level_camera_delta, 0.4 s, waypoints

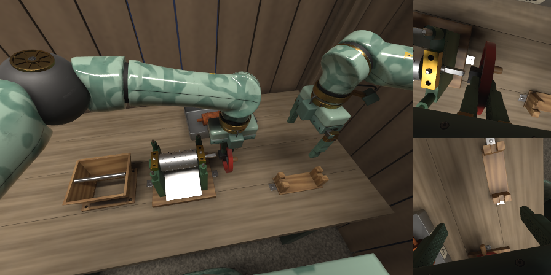R 256 373 309, 0 100 0, 17 0 -98, 110. L 59 423 301, -2 99 11, 99 0 16, 12. Base. Head -8 51. Camera 576, 0 78 63, 100 0 0

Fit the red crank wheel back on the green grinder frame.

R500500500 L487500498501500500489 B500500500 E500500
